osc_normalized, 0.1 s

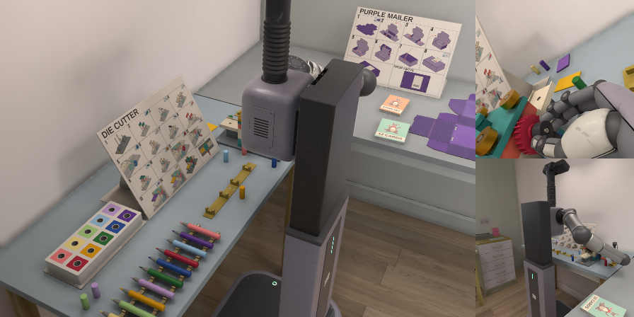R 219 -326 82, 0 100 -6, 98 -1 -21, 13, tips 13 26 104, 20 51 105, 5 53 105, -8 36 47. Base. Camera -410 1082 1007, 37 -72 -59, -89 -46 0

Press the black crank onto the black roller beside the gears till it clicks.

[0.000, 0.000, 0.000, 0.000, 0.000, 0.000, 0.60, 0.003, -0.009, 0.001, 0.000, 0.011, 0.003, 0.001, 0.014, 0.000, 0.000, 0.000, 0.000, 0.000, 0.000, 0.000]
